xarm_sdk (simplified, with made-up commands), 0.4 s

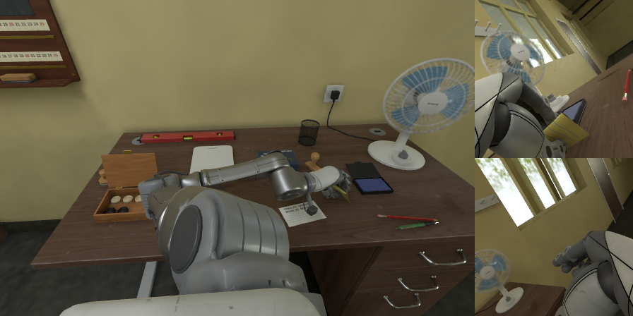R 618 10 1074, -19 90 -38, 95 26 14, 104, tips 9 -10 133, 25 112 135, 7 113 135, -11 113 131. L 432 602 766, 59 20 -78, -74 -25 -62, 4, tips 17 -43 132, 24 -61 134, 7 -65 134, -11 -63 131. Camera 60 90 1283, 6 81 -58, 100 -7 0
right.set_servo_cartesian([617.7, 9.9, 1073.9, 159.9, -66.0, 124.0])
right.set_gripper_position(850)
right.move_thumb(8.8, -9.9, 133.1)
right.move_index(24.9, 112.2, 134.9)
right.move_middle(6.5, 112.7, 135.3)
right.move_ring(-11.4, 113.1, 131.4)
left.set_servo_cartesian([432.1, 601.7, 766.3, -141.4, 0.0, -71.1])
left.set_gripper_position(35)
left.move_thumb(17.4, -42.6, 132.0)
left.move_index(23.8, -60.9, 133.9)
left.move_middle(6.5, -65.4, 134.2)
left.move_ring(-10.9, -62.6, 131.4)

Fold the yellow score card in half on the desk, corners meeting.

right.set_servo_cartesian([617.7, 9.9, 1073.8, 159.6, -66.0, 124.2])
left.set_servo_cartesian([416.5, 596.2, 752.3, -140.9, -0.1, -71.1])
left.set_gripper_position(4)
left.move_thumb(16.7, -42.9, 132.3)
left.move_index(23.9, -57.5, 133.9)
left.move_middle(6.5, -62.6, 134.3)
left.move_ring(-10.9, -58.6, 131.5)
